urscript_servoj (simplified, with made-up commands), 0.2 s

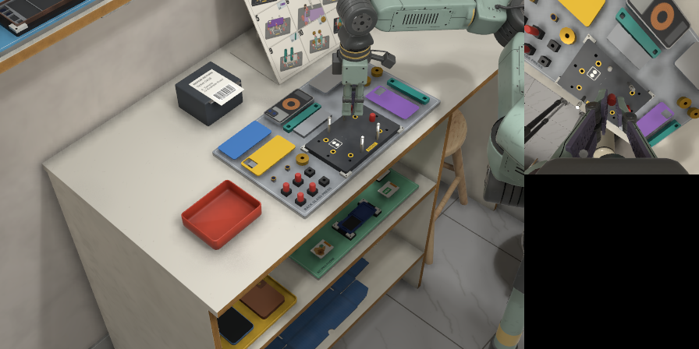R joints 63 105 -71 115 112 -100 16, 633 -15 956, 0 0 -100, 65 -76 0, 13. Torso joints 604. Base. Camera -127 984 2080, 50 -46 -73, -72 -69 -5
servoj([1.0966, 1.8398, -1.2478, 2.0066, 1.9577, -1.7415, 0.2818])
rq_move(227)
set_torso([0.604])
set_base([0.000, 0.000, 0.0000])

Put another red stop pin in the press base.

servoj([1.1517, 1.8191, -1.2737, 1.9610, 1.9192, -1.7452, 0.1892])
rq_move(233)
